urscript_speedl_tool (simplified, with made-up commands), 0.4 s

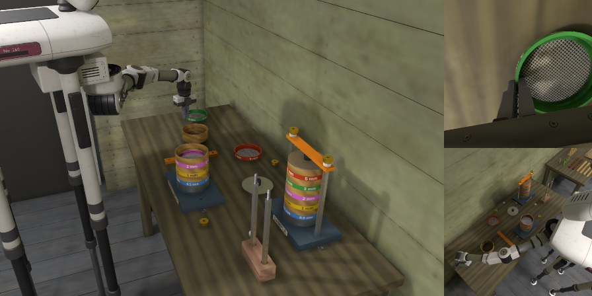R -192 891 1945, 1 100 -1, 84 -1 54, 4. Base. Camera 1673, 0 49 87, 100 0 0

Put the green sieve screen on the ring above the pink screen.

speedl(in_tool([-0.062, -0.028, -0.127, 0.00, 0.01, 0.23]), a=5)
rq_move(255)
set_base([0.000, 0.000, 0.000])
